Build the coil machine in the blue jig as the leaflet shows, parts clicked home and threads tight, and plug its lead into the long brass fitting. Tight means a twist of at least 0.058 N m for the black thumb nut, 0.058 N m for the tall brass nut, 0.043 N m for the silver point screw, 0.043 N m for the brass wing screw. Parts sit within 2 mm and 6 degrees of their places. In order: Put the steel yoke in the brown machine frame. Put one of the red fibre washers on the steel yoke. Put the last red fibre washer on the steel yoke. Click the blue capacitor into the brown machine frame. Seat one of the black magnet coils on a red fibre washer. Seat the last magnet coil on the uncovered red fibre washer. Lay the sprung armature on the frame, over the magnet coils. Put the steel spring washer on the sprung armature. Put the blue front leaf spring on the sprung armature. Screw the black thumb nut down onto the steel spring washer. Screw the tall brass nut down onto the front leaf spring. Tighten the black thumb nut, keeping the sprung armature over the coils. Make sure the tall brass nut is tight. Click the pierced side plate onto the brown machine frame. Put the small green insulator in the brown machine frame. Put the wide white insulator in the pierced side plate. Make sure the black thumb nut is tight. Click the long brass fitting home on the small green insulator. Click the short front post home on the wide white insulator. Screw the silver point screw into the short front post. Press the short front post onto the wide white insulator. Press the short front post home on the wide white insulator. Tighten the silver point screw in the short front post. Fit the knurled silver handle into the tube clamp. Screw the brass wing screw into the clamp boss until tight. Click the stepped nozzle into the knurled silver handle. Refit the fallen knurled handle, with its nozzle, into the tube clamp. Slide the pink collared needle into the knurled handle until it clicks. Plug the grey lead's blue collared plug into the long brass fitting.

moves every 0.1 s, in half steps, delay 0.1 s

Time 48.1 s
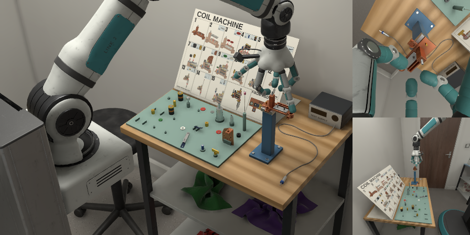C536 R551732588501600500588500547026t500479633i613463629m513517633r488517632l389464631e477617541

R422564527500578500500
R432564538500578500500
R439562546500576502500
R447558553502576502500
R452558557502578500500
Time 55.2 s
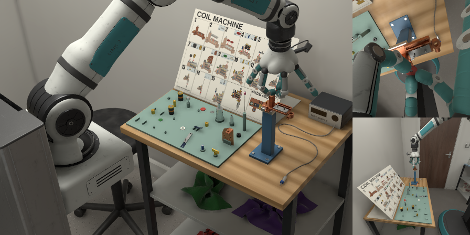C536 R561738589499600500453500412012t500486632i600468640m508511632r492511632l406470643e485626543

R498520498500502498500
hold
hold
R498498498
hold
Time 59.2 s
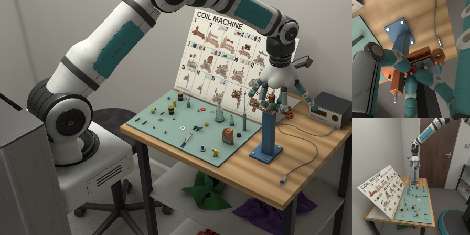C536 R560745589500600500452500412014t500485633i600468640m509512632r491512632l406470643e486628544

Rt500496500i507498495l490497493
Rl489496492
Ri504499497l488496491
Ri505498496l491497492
Ri505498495l494498494
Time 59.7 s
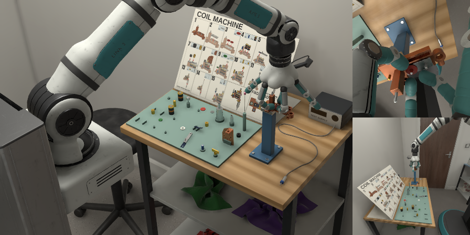C536 R560745589500600500452500412023t500481633i607465634m512515633r488516632l390464632e486627544

hold
Ri504499496l496499496
Ri504499497l496499496
R498494498500498500500t500498500m501502500r500501500
R498470496500494500500
R494442492500486500500t500499500i503499497
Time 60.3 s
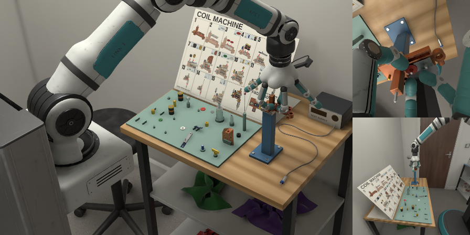C536 R560745589500600500453500412024t500480633i610464632m512516632r488516632l391465633e485626544

R474426474500472500500
R449430449500456500500
R429466428500442500500
R421508417500434502500
R419540417500428502500
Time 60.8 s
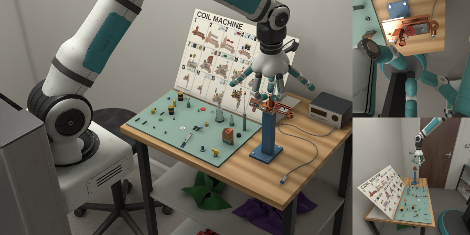C536 R548731577500600500489500401026t500479633i613463629m513517633r488516632l391465633e473611534

R417552427500424500500
R415560451498420500500
R415560483498420500500
R424552527500420502500
R436542562500420502500
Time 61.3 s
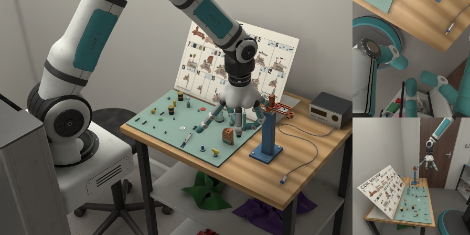C536 R526746566500600500557500418026t500479633i613463629m513517633r488516632l391465633e468607533

R451530585500420500500
R464520594500420500500
R472514596500420500500
R478510598502420502500
R482508599502420502500
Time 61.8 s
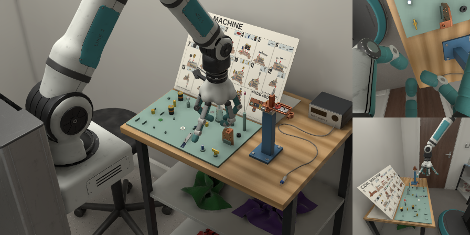C536 R516753587501600499596499472026t500479633i613463629m513517633r488516632l391465633e467611544

R484506601502420500500
R487506603502420500500
R487508605502420500500
R487514607500420500500
R487522609500420500500
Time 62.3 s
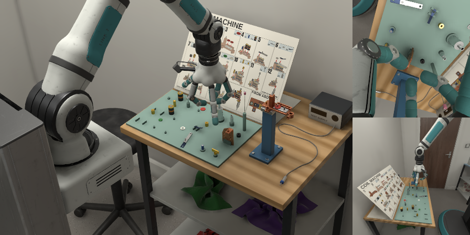C536 R512755615500600500590500544026t500479633i613463629m513517633r488516632l391465633e466621559

R487532611502420500500
R485542611502422502500
R487558603502428500500
R490574591502434500500
R492586567502444500500
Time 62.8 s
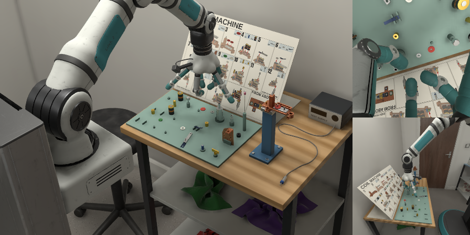C536 R508766645500600499538501593026t500479633i613463629m513517633r488516632l391465633e466641576

R495586542502456500500
R497570518504472500500
R500548504504484500500
R502522498
hold
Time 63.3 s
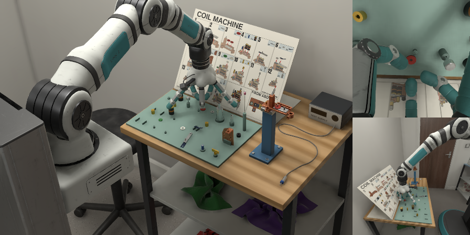C536 R507786656500600500502500600026t500479633i613463629m513517633r488516632l391465633e467664584

R500498496
hold
R500500498
R500514498
R500530498
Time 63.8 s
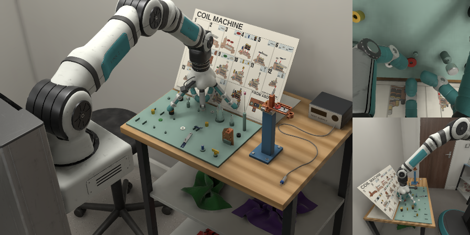C536 R507787656500600500502500600026t500479633i613463629m513517633r488516632l391465633e467664584

R502530498
R502518498
hold
hold
Rt500501500m499499500r501499500
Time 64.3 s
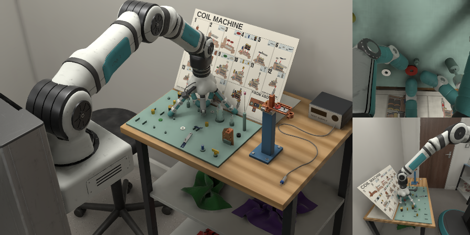C536 R507792656500600500502500600025t500479632i613463629m513517632r488516632l391465633e468668584

Rt500505500m497496500r503496500
hold
Rm497496500r503496500
Rt500504500m497496500r503496500
Rt500504501
Rt500504501m497497501r502496501
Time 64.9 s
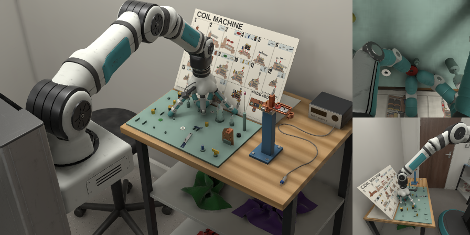C536 R507793656500600500502500600014t500485632i613463629m509512632r492512632l391465633e468669584

Rt500500499m500500499r500500499
Rt500502497i497501503m498498497r501498497l498499498
Rt500503496i494502505m498497496r502497496l502500501
Ri494502505m498497498l504501504
Ri494502505r502497498l506502505
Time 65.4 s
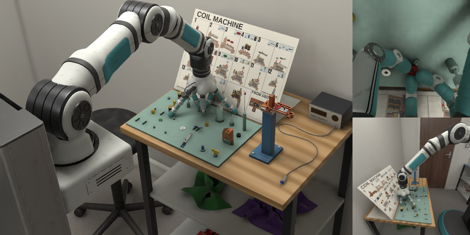C536 R507793657500600500502500600012t500486632i611464631m509512632r492511632l392465634e468669584

Ri494502505l506502505
R498500496500500500500
hold
Ri494502505l506502505
R498494498
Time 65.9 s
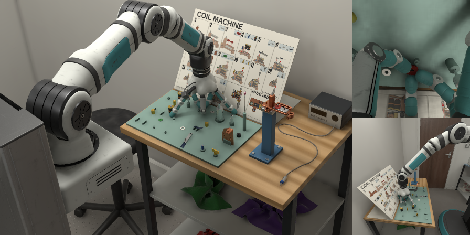C536 R507792656500600500502500600012t500486632i608465634m509512632r492511632l394466635e468669584

R498484498
R498470496i493502505
R502454494
R515436479
R532422462t500503498i497501502
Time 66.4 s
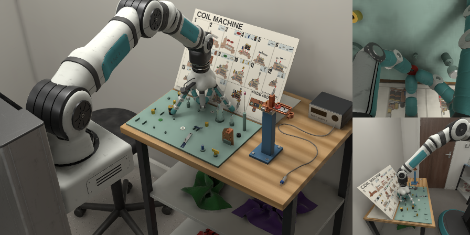C536 R507787656500600500502500600012t500486632i600468640m509512632r492511632l401468641e467663584

R546418441
R556422428i497501502l499499499
R561424422
R563424424
R563426422
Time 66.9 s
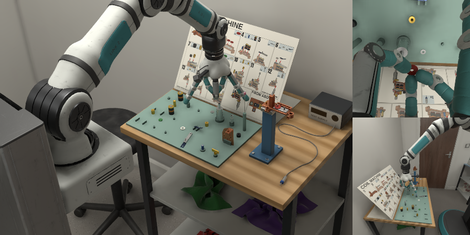C536 R521765639500600501502499600012t500486632i597469642m509512632r492511632l403469642e473640570

R563426422498502500500
R563428420498512500500
R563430420498522500500
R563432418500532500500
R565434416500538500500
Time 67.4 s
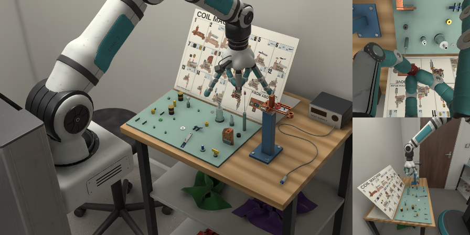C536 R536748621500600500510500599012t500486632i597469642m509512632r492511632l403469642e476629559

R567440414498542500500
R568448411498544500500
R570460407500544500500
R568476407500542500500
R559508420500534500500
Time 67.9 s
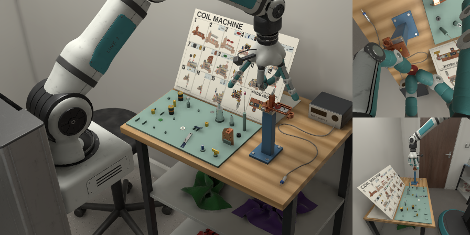C536 R554733598500600500547500588012t500486632i597469642m509512632r492511632l403469642e480622546

R544540439498526500500
R524550466498516500500
R507542488500508498500
R498522498
hold
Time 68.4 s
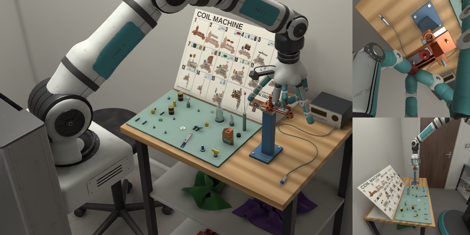C536 R564742584500600500565500576012t500486632i597469642m509512632r492511632l403469642e487627542

R498498498500500500500
hold
hold
R498500500
R498504502
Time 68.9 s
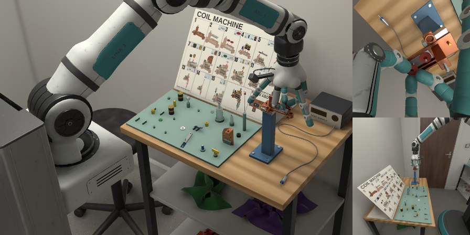C536 R564742584500600500565500576012t500486632i597469642m509512632r492511632l403469642e487627542

R498506502
R498504500
R498502498
R498502498
R500502498
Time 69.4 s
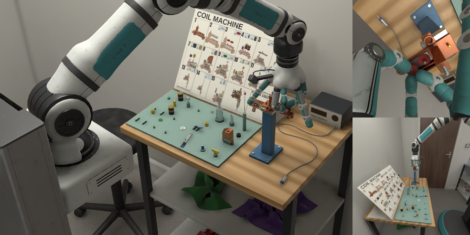C536 R564744585500600500565500576012t500486632i597469642m509512632r492511632l403469642e488628542

hold
hold
hold
R498500498
R498502498
R498504498
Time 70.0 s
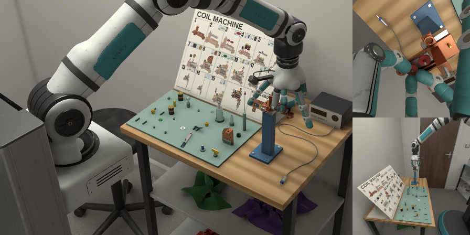C536 R564745585500600500565500576012t500486632i597469642m509512632r492511632l403469642e488628542

R498504498m497497497r502498498
hold
hold
hold
Rt500502499m499498498r501499499l499499499
Rt500499500m500499500r500499500l499500500
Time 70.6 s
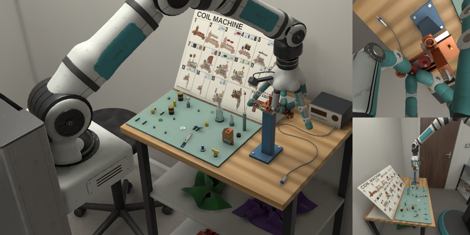C536 R564745585500600500565500576012t500486632i597469642m509512632r492511632l403469642e488629542

Rm500501500r500501500
Rm501501500r499501500l499500499
Rt500498500r499502500
Rt500498500i502499499m502502500r498503500l498499499
Rt500496500i509497494m502503500r497504500l491497494
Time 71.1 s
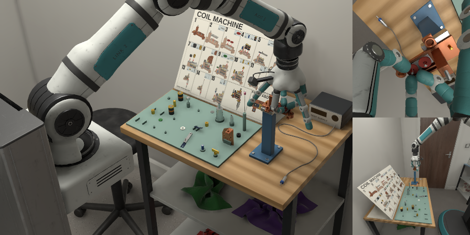C536 R564745585500600500565500576016t500484632i597469642m509513632r491513632l403469642e488629542

R500498498l489496492
Rl490497492
Ri509497492l492497493
Rl496499496
Rl496499497
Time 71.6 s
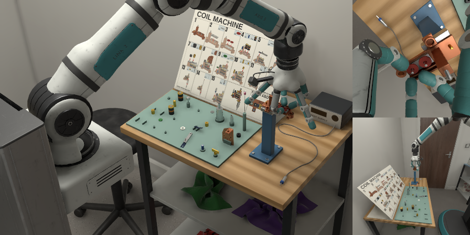C536 R564745585500600500565500576022t500481632i606466635m511515632r489516632l392465633e488629542

Ri507498494l496499496
Ri505498495l496499496
Ri504499496l497499497
R498490498i503499497
R498478498i502499498
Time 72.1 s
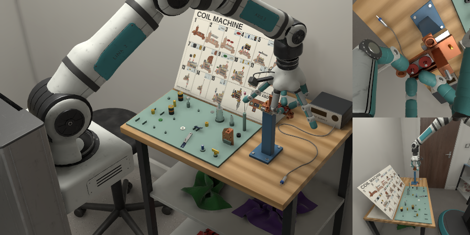C536 R564745585500600500565500576022t500481632i610464632m511515632r489516632l388464630e488629542

R498468498
R498462498i504499496
R500468498
R500484498
hold
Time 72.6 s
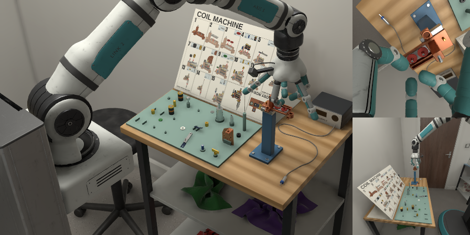C536 R564738585500600500565500576022t500481632i611464631m511515632r489516632l387464629e486625541

hold
Rt500497503m502503503r498502503
Rt500482512m511515512r491512510
Rt500457518m526535518r474535518
Rt500444512m534547512r466547513
Rt500452503m531543502r468544503
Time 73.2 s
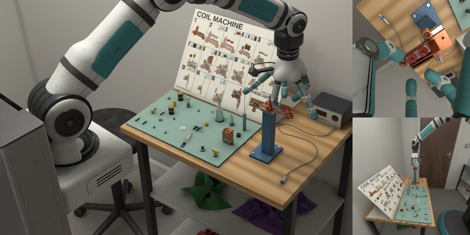C536 R564738585500600500565500576077t500452648i611464631m527537648r473536648l387464629e486625541

Rt500468496
Rt500485497r491513496
hold
hold
Rm501501500
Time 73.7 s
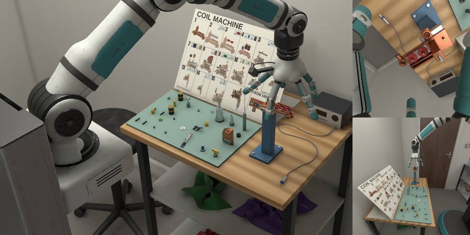C536 R564738585500600500565500576158t500410647i611464631m552572647r448572647l387464629e486625541

hold
R494490500500498500500t500506500i502499498m498497500r502497500
R488476501500496500500t500510500m495493500r504494500
R470472506500488500500t500512500m494491500r506492500
R445478512500478500500t500510500m494492500r506491500
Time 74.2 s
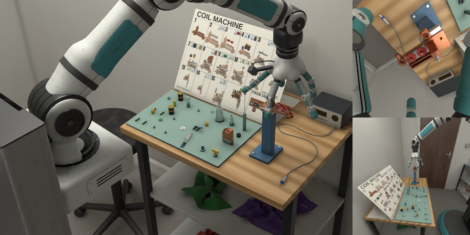C536 R563735585500600500563500578150t500418647i611464631m549567647r451568647l387464629e483622541

R423484519500466500500t500507500m494492500r506491500
R413486522500454500500t500505500m494492500r506491500
R411488522500448500500t500505500m494491500r507491500
R413488520500444500500t500505500m493491500r507491500
R417490519500442502500t500506500m493491500r507491500
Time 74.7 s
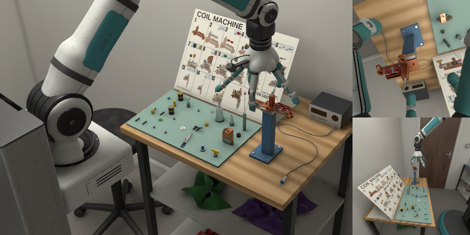C536 R544732590501600500534500594124t500428647i611464631m541556647r459556647l387464629e473614541

R419494517500440502500t500507500m493491500r507491500
R423504517500440502500t500508500m493491500r507490500
R427514517500442500500t500508500m493491500r507490500
R433528514500442500500t500508500m493491500r507490500
R441538512500442500500t500508500m493490500r507490500
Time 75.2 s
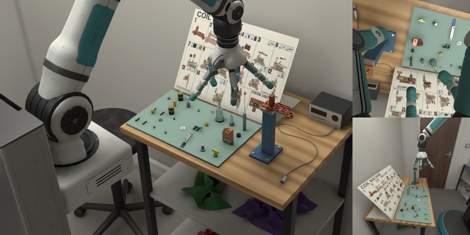C536 R521733596501600500475500597091t500440647i611464631m530542647r471540647l387464629e462607542

R449550511500442502500t500509500m493490500r507490500
R456558509500440502500t500510500m493490500r507490500
R464566506500440500500t500511500m493490500r507491500
R470572504502442500500t500511500m493490500r507491500
R474578504502442500500t500511500m493490500r507490500
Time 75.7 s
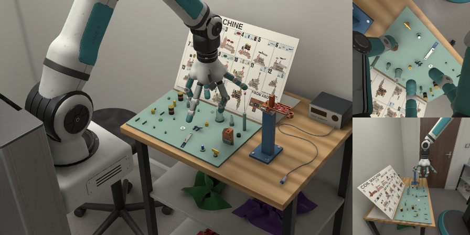C536 R509749599500600500427500569058t500455647i611464631m520527647r481527647l387464629e463612549

R480582503500442500500t500511500m493490500r507490500
R486584501500444500500t500511499m496494499r504495499
R490586499502450500500t500511499m496494499r504495499
R492580499502458500500t500511500
R496566498500468500500t500511500
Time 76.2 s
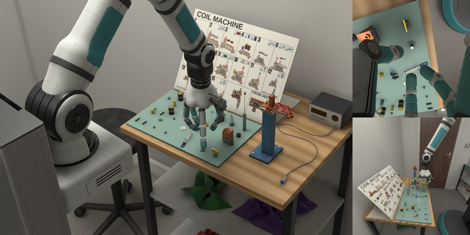C536 R505772600500600500403500525029t500472646i611464631m512516647r488516647l387464629e470624559

R498550498500480500500t500503498i501500499m497495498r503496498l501500501
R500536496502488500500t500501500m500499500r500499500l500499500
R500520496t500502500i502499498l500499500
R500506498t500504499i502499498m498498499r501498499l501500501
Rt500512494i499500501m493491495r507491495l504502503
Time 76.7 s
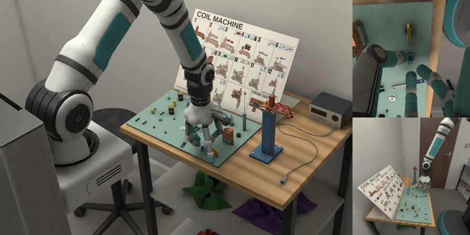C536 R504782601500600500401500511020t500480646i611464631m510513646r490514646l387463629e473630563

Rt500501501i501500499m500501501r500501501l500501500
Rt500501500m500500499r501500500l500500499
R502504498t500496504m504506503r497505503l497499498
R502518498i502499498
R502522498
